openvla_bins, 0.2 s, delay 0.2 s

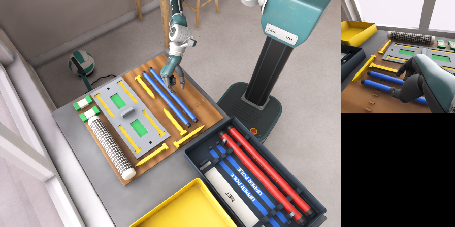R 30 -103 1107, 35 84 42, -81 49 -32, 17, tips 15 24 124, 15 70 126, 6 43 74, -10 40 66, -21 39 60. Base. Camera 1005, -3 -50 -87

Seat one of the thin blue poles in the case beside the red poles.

125 130 140 128 128 128 46 128 128 128 128 128 128 128 128 128 128 128 128 128 128 128 128 128 128
